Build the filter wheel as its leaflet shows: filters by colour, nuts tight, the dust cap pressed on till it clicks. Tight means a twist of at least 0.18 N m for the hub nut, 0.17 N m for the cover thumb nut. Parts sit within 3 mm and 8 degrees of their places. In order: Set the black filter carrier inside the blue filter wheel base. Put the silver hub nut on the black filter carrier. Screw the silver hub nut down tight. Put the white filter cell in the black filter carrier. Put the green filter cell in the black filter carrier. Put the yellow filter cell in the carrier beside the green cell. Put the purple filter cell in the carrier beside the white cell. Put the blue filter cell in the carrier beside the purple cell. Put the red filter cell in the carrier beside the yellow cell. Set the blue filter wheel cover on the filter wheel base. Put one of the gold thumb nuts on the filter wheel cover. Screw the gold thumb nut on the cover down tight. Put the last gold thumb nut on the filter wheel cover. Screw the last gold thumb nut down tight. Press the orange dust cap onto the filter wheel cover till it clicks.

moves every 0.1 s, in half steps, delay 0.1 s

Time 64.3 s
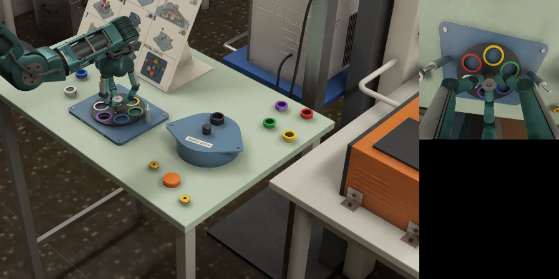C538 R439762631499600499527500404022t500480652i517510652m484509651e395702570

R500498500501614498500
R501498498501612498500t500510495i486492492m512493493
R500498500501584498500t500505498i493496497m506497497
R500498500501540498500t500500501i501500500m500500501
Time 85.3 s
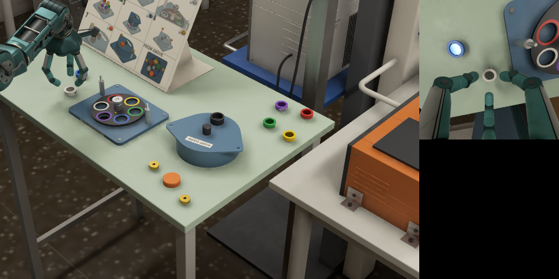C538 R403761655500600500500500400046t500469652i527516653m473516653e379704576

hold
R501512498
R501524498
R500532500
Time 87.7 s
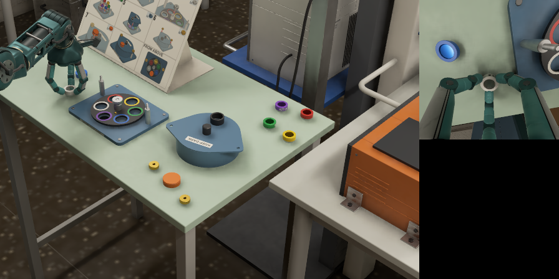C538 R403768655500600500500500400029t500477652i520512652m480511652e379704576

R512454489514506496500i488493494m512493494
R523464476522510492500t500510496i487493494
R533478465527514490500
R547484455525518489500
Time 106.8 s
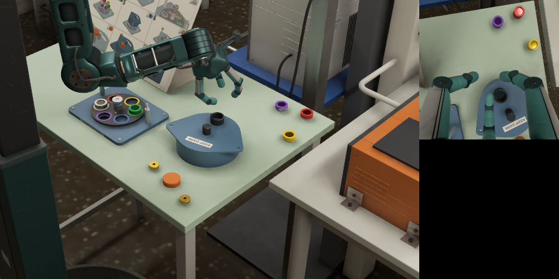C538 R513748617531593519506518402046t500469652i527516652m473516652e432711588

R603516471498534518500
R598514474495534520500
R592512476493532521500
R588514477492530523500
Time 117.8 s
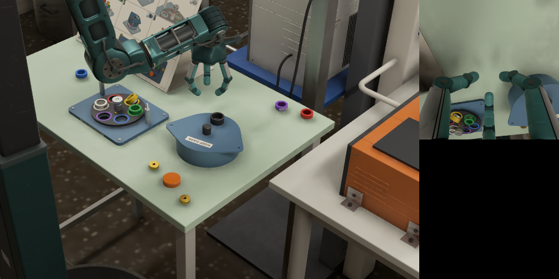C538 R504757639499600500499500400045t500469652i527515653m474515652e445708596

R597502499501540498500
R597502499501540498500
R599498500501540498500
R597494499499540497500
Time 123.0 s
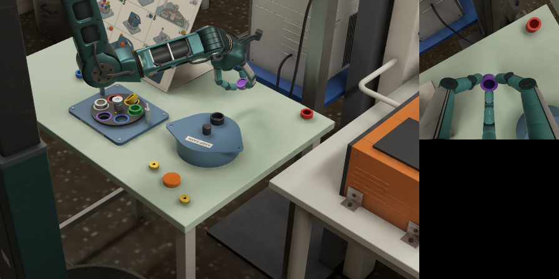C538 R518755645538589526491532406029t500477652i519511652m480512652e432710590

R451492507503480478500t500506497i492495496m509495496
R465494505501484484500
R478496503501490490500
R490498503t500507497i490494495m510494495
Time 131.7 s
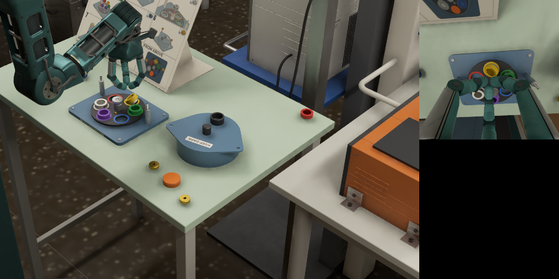C538 R446756640500600500519500402008t500487651i511506651m490506651e406711574

R500512500
hold
hold
R498506499
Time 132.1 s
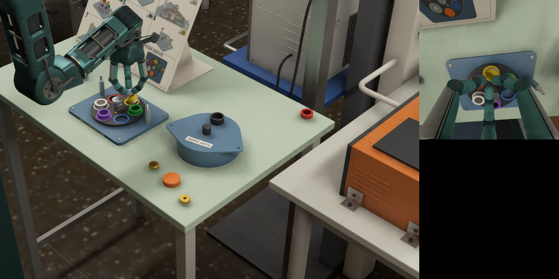C538 R446758641500600500517500401013t500485653i513507653m487507653e406711574

R499514497
R503516499
R507514498
R507512498
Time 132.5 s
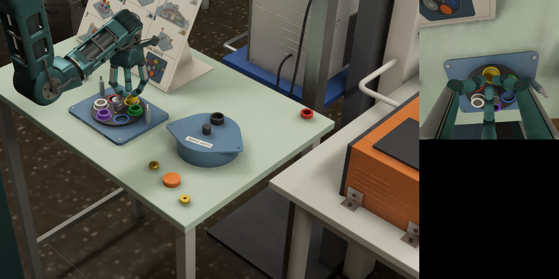C538 R446761640500600500517500402013t500485653i513507652m487507653e406711574

R505512498
hold
hold
R501504498
hold
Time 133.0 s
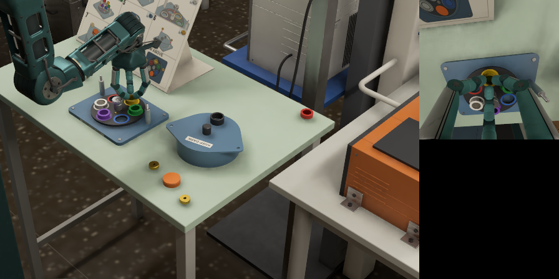C538 R447762640500600500517500401012t500485653i513507653m488507652e406711574

R501502498m498501501
R501490498501500498500
R501478498
R501476498
R500482500
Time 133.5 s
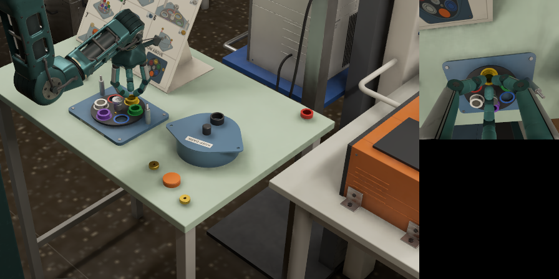C538 R447760640500600500517500401014t500485653i513507653m486508653e406711574

R500490500
hold
hold
hold
R495496509507500498500t500495500i505503500m496502500
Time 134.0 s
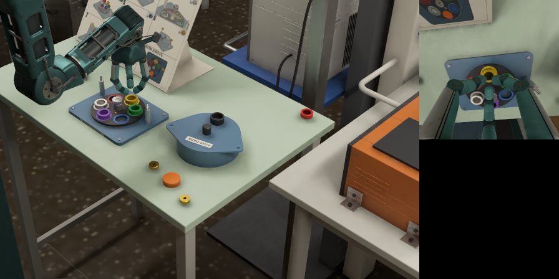C538 R447758640500600500517500401014t500485653i513507653m486508653e406711574

R489488520513500494500t500489500i510506500m491505500
R481478531520498490500t500485500i514508500m487507500
R475472542527498488500
R466470550534496488500
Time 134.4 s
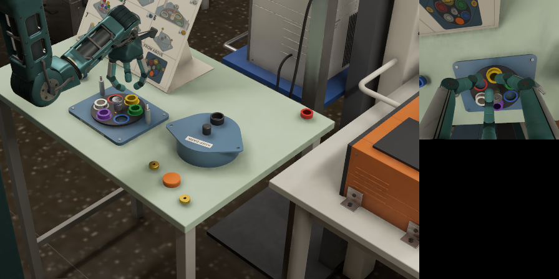C538 R445755645505599511518510402037t500473653i523513652m477513653e403711570

R459470558535496489500
R446474564532496492500
R434484568525496496500
R425504565510494501500
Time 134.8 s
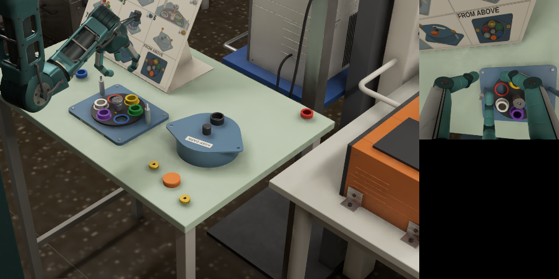C538 R435749658512593534522530407046t500469653i527516653m473516653e401711566

R418524561494494506500
R420530555480494510500
R426526549471496511500
R436520544467498510500
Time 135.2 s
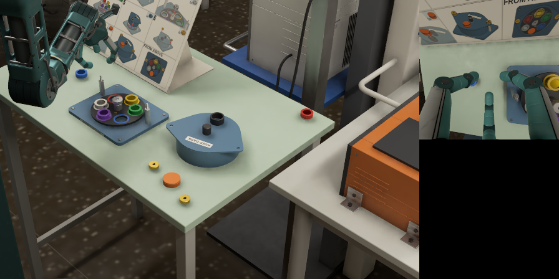C538 R418753670507596527524525406046t500469653i527516653m473516653e405711577

R445516538466498507500
R461522529470498507500
R475530517479498506500
R489528507488498504500
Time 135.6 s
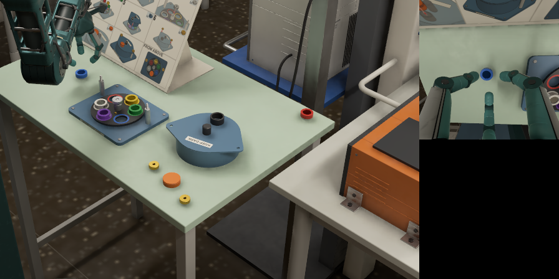C538 R408758677501600505525504403046t500469653i527516653m473516653e406708592

R497518503495498502500
R500508500497500501500
hold
R500500500
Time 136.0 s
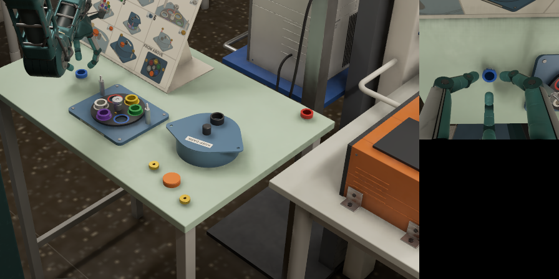C538 R407761677500600500525500403046t500469653i527516653m473516653e406708595

hold
R500502500
R501512498
R501524498
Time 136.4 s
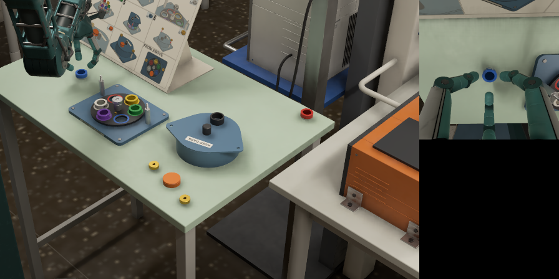C538 R407762677500600500525500403046t500469653i527516653m473516653e406708594

R501532498
R500530500t500503500i497498500m502499500
R500522500t500504499i496498499m505497498
R500514500t500502500i498499500m502499500
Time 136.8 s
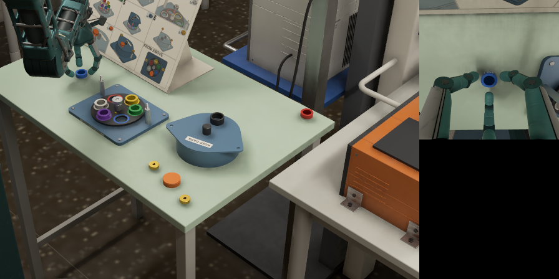C538 R407768677500600500525500403043t500471653i526515653m474515653e406708594

hold
Rm499500500
hold
Rt500506500i496497500m505497500
Rm504498500
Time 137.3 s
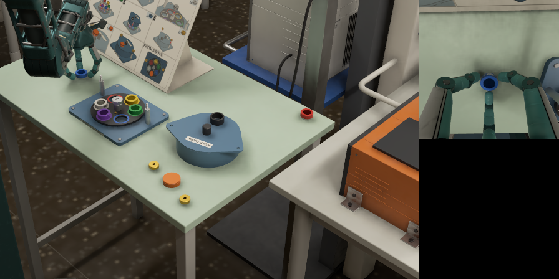C538 R407769677500600500525500403040t500472653i525514653m476514652e406708594

Rt500505500i495497500m504498500
Rt500502499i498499499m502499499
Rt500506497i493496497m507496497
Rt500509496i489494495m511494495
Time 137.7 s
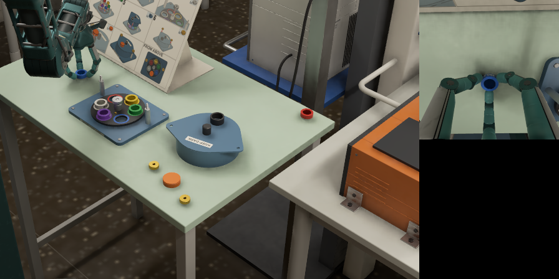C538 R407769677500600500525500403032t500477653i522512653m479512652e406708594

Rt500509496i489493495m511493495
Rt500506498i491495497m508495497
Ri491495496
hold
hold
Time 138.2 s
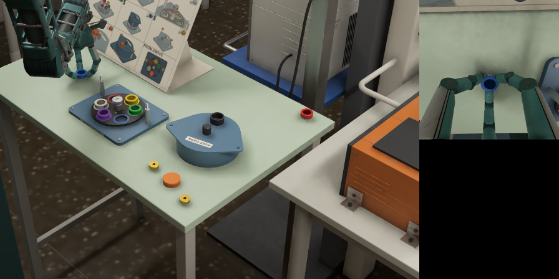C538 R407769677500600500525500403030t500478652i521512652m480512652e406708594

R503478499503498499500
R504456495507496498500
R510444482516492497500i492495497
R520442465523488493500
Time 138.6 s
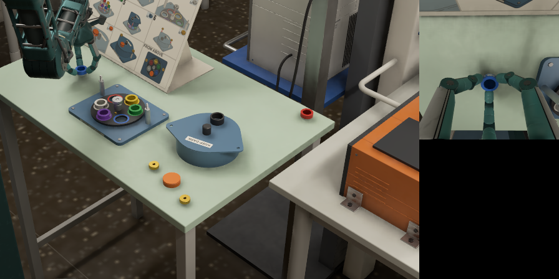C538 R408763677501600504527504404030t500478652i521512652m480512652e406709590

R533448448529484491500t500507497i491494496m509495496
R540456438532482488500t500508497i489494495m510494495
R547456429531480483500m511494495
R552454423525478481500
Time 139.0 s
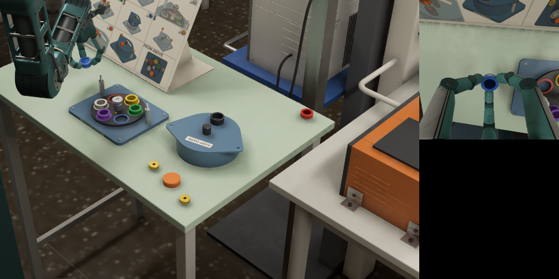C538 R415753666506597525539521410029t500478652i521512652m480511652e403711569

R556462416515478480500
R558476410506478481500
R559498406492478487500
R558516406479478493500
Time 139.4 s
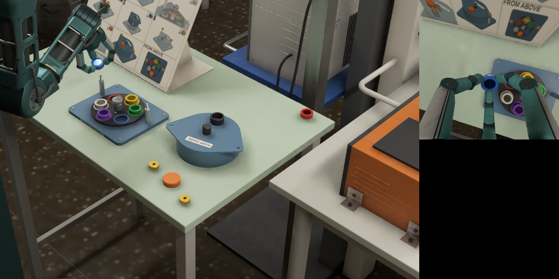C538 R425746651513592537554524419029t500478652i521512652m480511652e397710558

R554524409470480500500
R551524414465480505500
R545524423463480509500
R538526433465482511500
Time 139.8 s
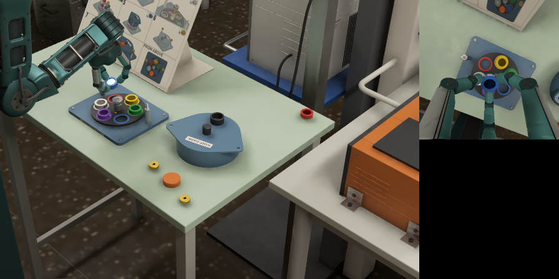C538 R437750629509598519567508426029t500478652i521512652m480511652e396710565

R527536452471486511500
R516544472478490509500
R508538488485496506500t500507497i490494495m509495496
R503524497
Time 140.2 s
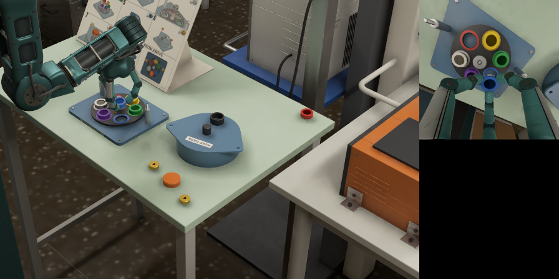C538 R442758620501600502573501432029t500478652i521512652m480511652e401711570

R500512500
Rt500506498i492495497m507496497
Rm508495497
hold
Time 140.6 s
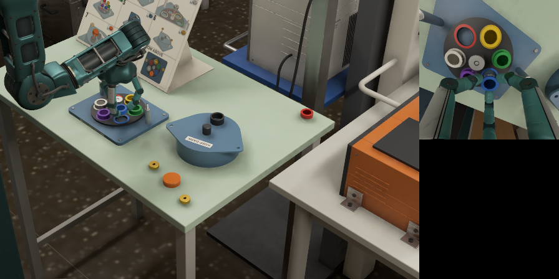C538 R442760620500600500573500432030t500478652i521512652m480512652e401711570

Ri491494496
hold
Ri492495497m507496497
R501508498
R501518498
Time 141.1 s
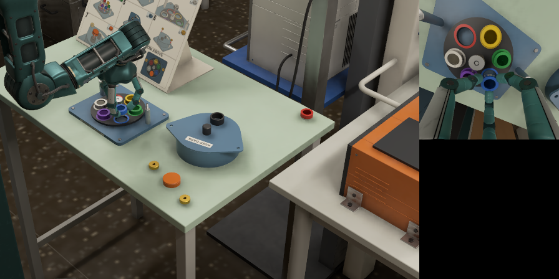C538 R442760620500600500573500432030t500478652i521512652m480512652e401711570

R500524500
R500522500
R500516500
R500510500t500504499i494496498m505497498
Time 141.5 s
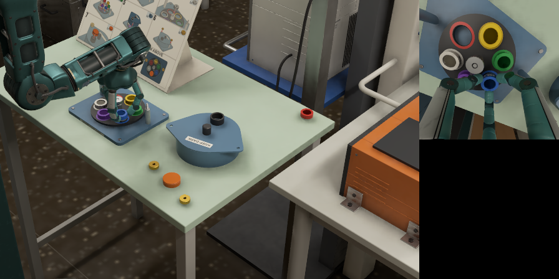C538 R442765620500600500573500432030t500478652i521512652m480512652e401711570

Rt500501499i498499499m502499499
R500502500499498502500t500499500i501500500m499500500
Rt500499500i501501500m499501500
R502500501500500500500t500498500i502501500m498501500
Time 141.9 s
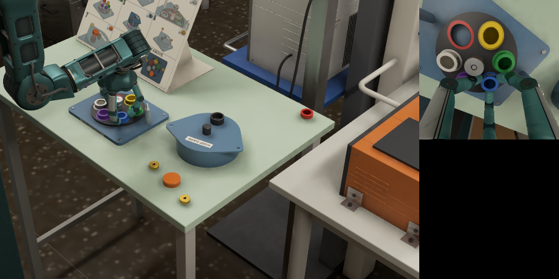C538 R442766620500600500574500433032t500476652i522513652m479512652e401711570

Rt500498500i502501500m498501500
Rt500495500i504503500m496502500
Rt500495500i505503500
hold
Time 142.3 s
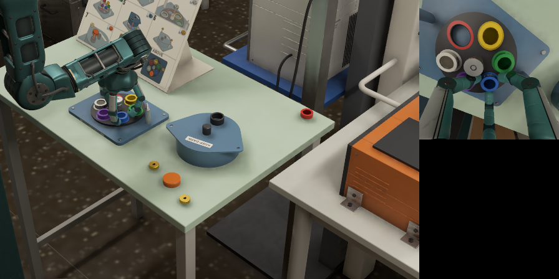C538 R442766620500600500574500432040t500473652i525515652m476514652e401711570

Rt500496500i503502500
hold
Rt500499500
hold
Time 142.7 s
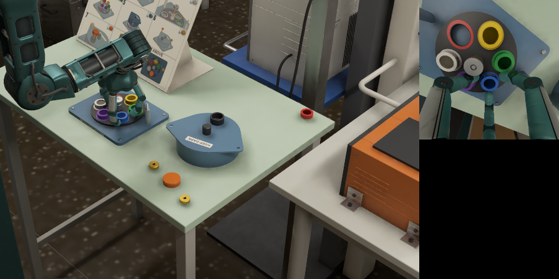C538 R442766620500600500574500432043t500470652i526515652m475515652e401711570

hold
R500480500t500500501i503502501
R500460500501502498500t500498501i504502501m498501500
R506444496502512494500t500499500i501501500
R513440487503520491500i499499500
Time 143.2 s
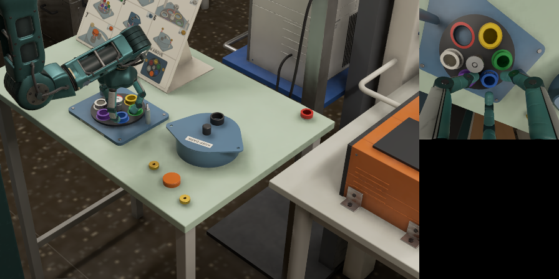C538 R442760620501600501573500431047t500469653i529517653m474515652e400711569

R523448482507528486500
R532464479510532484500
R541478478510534484500
R547486480510532484500
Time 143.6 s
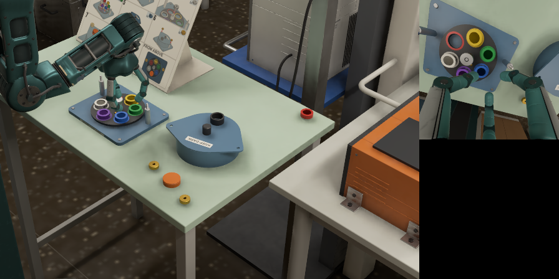C538 R448750616511599505557498418047t500469652i528516653m473516652e396710567

R550490483511532485500
R554494485511532485500
R556496483513532486500
R556496483515532486500
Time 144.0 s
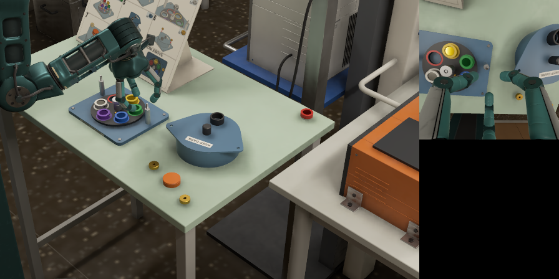C538 R459749613523597509536500407047t500469652i528516653m473516652e393710567

R555498483516532484500
R554498485516532484500
R552498484517532487500
R553498482519530487500
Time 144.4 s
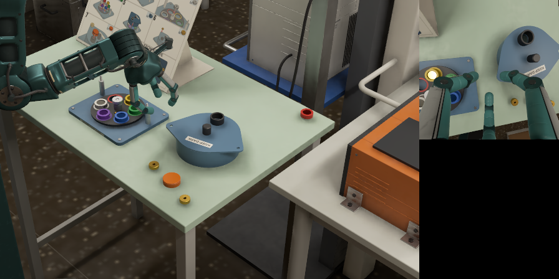C538 R471748609535593514514509401047t500469652i528516653m473516652e390710568

R555498483519530487500
R555498483519530487500
R552498484521528488500
R546498484520524490500
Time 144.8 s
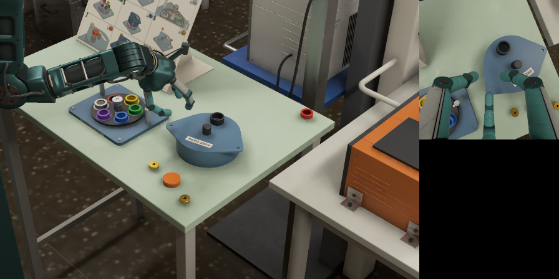C538 R481747606545588517496521402047t500469652i528516653m473516652e390710569

R535498489513518492500
R523498493508512494500
R510498497505506498500
R503500499
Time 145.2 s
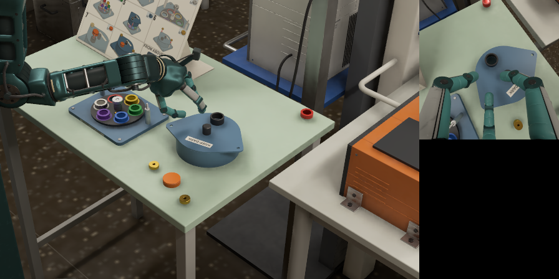C538 R490747604552583520484533407047t500469652i528516653m473516652e391710571

hold
hold
B501500501
B508500506
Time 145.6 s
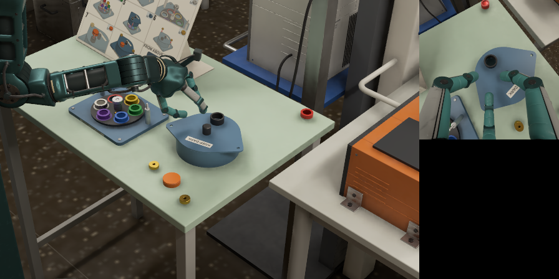C538 R490747604552583520483533407047t500469652i528516653m473516652e391710571

B522500517
B538501528
B550502538
B557502542
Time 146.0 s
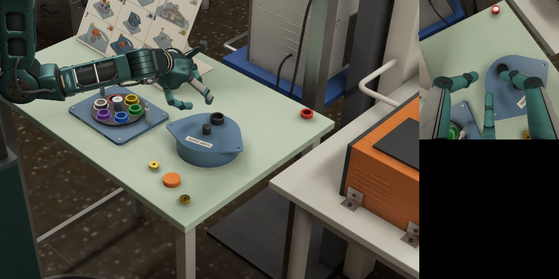C538 R496746619551582524490534406047t500469652i528516653m473516652e401710579

B559502543
B555502540
B545502534
R493496496501500498500 B531501523
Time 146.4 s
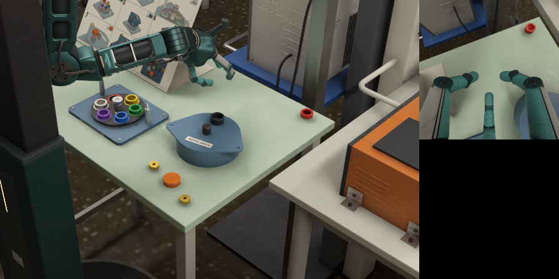C538 R507747647547583530501533406047t500469652i528516653m473516652e416710595

R494496494 B515500510
hold
hold
hold
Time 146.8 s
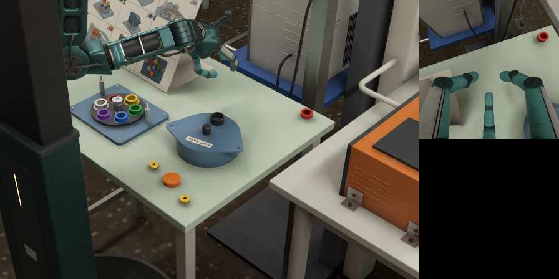C538 R508747651547583531503533406047t500469652i528516653m473516652e418710598

hold
hold
R514504499500506504500
R528506491501512510500
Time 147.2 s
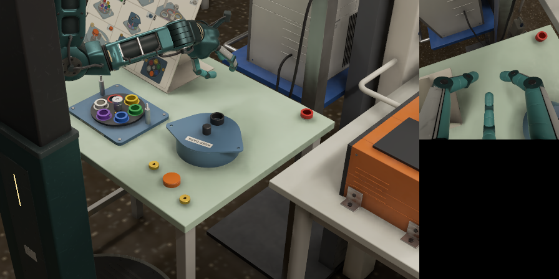C538 R508747651547583530501533406047t500469652i528516653m473516652e418710598

R546506481503518518500
R561508476503524523500
R571510475502528524500
R574510477502530524500
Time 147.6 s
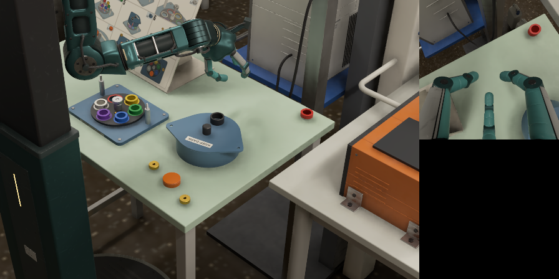C538 R520749646538589525481534408047t500469652i528516653m473516652e430711602

R573508478502532524500
R573510476499532525500
R571510475498532522500
R571512475497532521500
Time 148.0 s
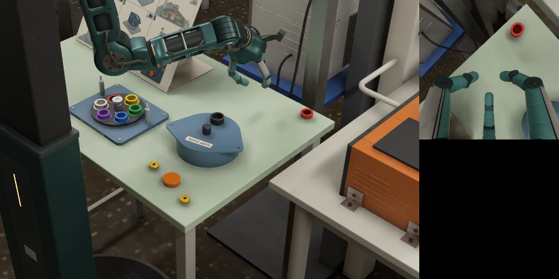C538 R535752641527595518455529415047t500469652i528516653m473516652e447709605

R571514475497534521500
R571516475495534520500
R571514475493534519500
R573508476493532519500
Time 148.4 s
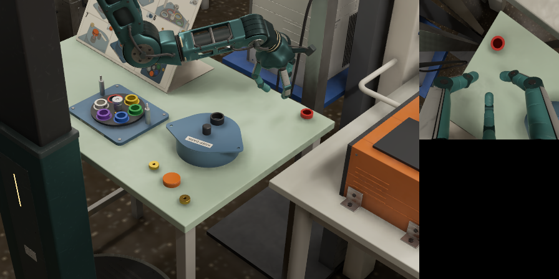C538 R549755636515598510432517428047t500469652i528516653m473516652e464704607

R573504478491532518500
R570506481491532518500
R554516488492528514500
R537528492492522509500
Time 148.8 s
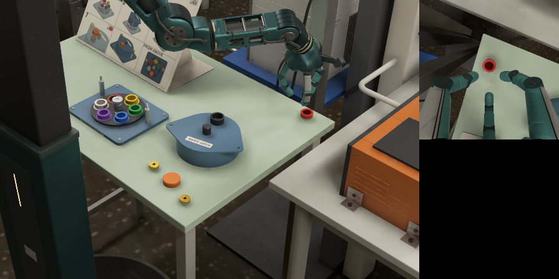C538 R563757631503600503417504445047t500469652i528516653m473516652e482693610

R518530497494514506500
R504520500
R497510501
hold
